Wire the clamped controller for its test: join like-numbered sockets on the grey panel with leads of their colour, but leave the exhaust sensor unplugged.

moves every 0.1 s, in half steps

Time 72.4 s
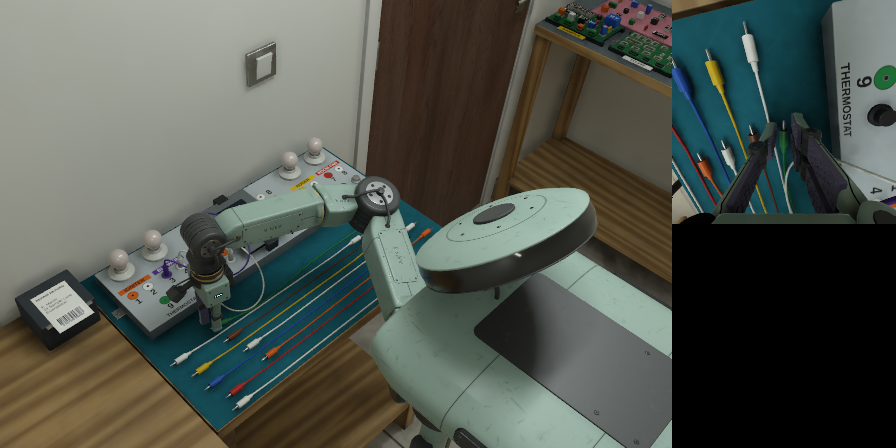C544 R450804487500600500444500583018e531755526

R525512517
R527504518
R521502513
R512502507500500500492
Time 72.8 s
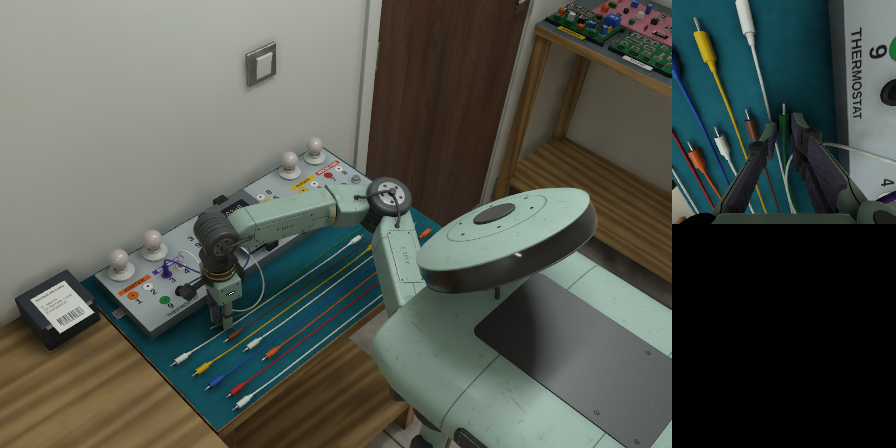C544 R456806491500600500444500583018e537757528

R503502503
hold
hold
R500498500
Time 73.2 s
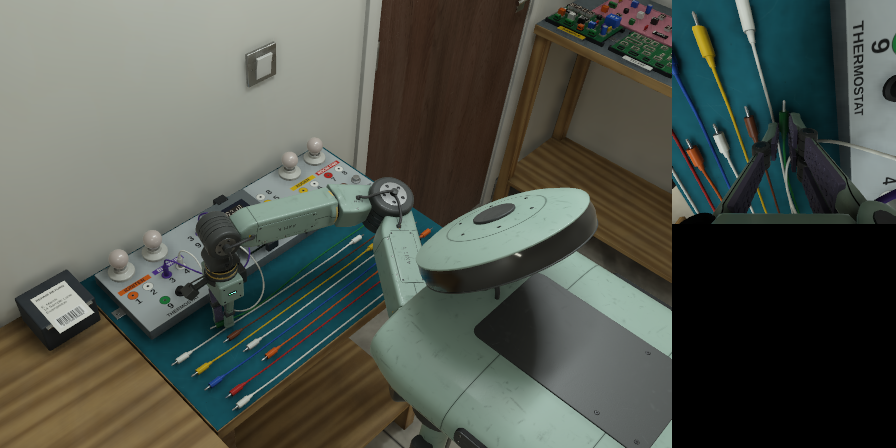C544 R456806491500600500444500583012e538757528

R498484499
R495466496501504498500
R483448484502516496500
R467442469505528493500
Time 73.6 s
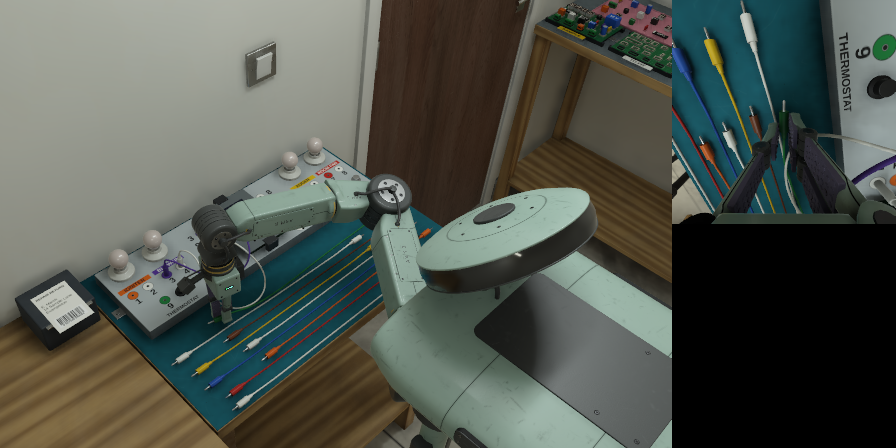C544 R455799490501600500449500586011e535753527

R451454456506542490500
R441472449505552487500
R439480449504556486500
R443484450504556486500
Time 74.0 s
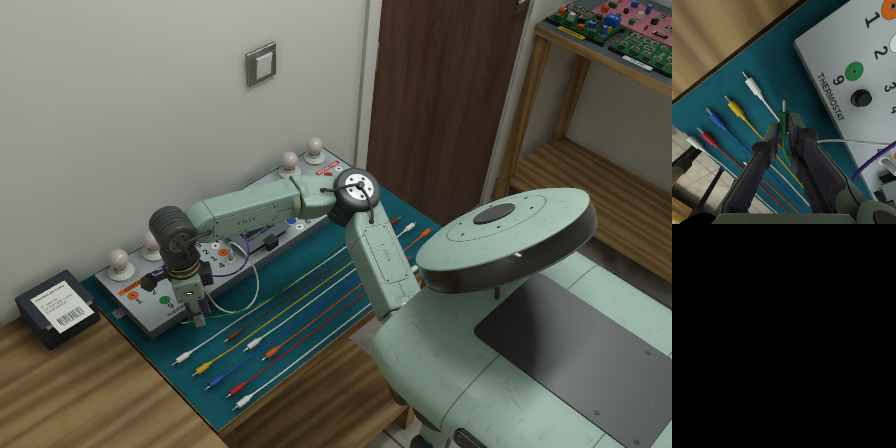C544 R444792481510600502477500597011e517743517

R455488457501556487500
R465492464499556487500
R480496474498556488500
R490498483496556488500
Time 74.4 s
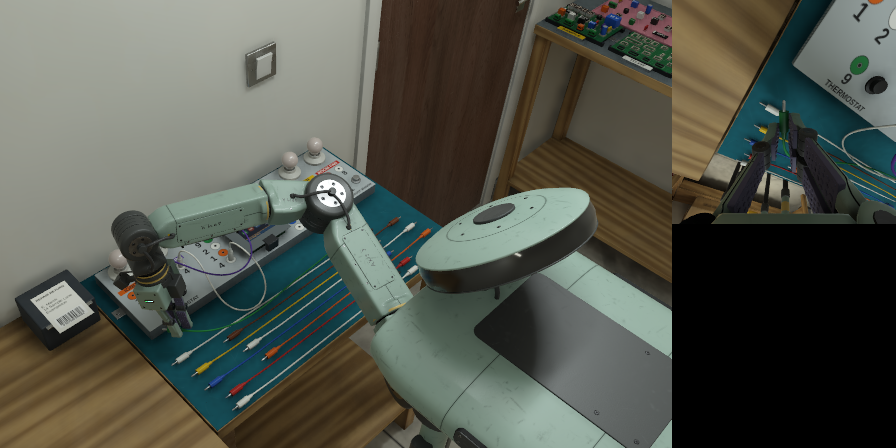C544 R435790472521598495524500597011e505740510

R498502490494556489500
R500508496494554489500
R497516501493548491500
R490524509495540491500
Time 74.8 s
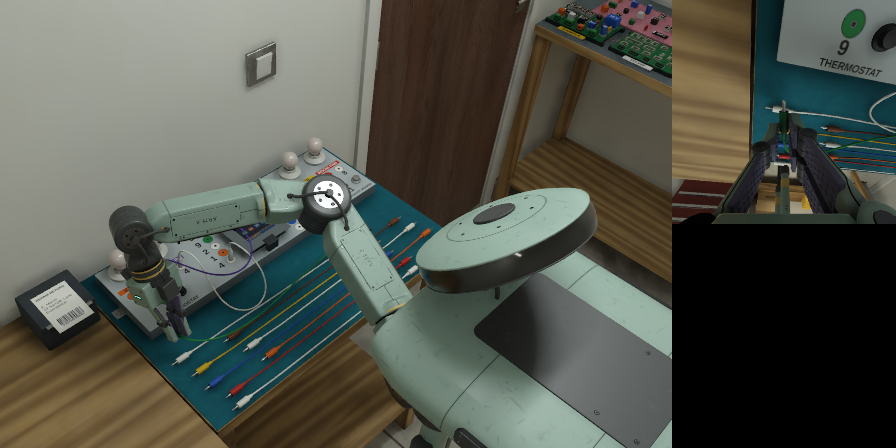C544 R435791470525595483557500582011e505740510

R485532515496526494500
R482534518497514497500
R482528516
R489518511
